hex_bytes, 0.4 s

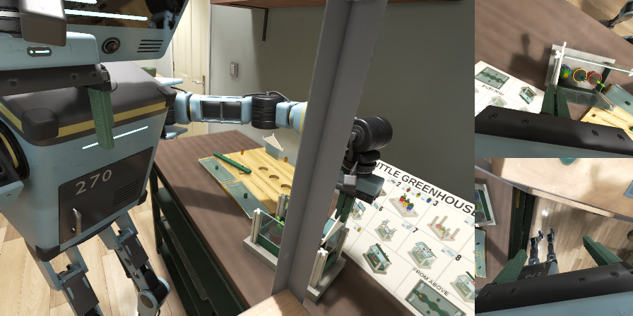R -189 134 251, 0 100 0, -50 0 -86, 110. L 275 379 490, 0 100 -1, -71 0 71, 2. Base. Camera 600, 3 44 90, 100 -7 0

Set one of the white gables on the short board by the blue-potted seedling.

8008008008008008000007FA8019707F981B7E2FFF800800800
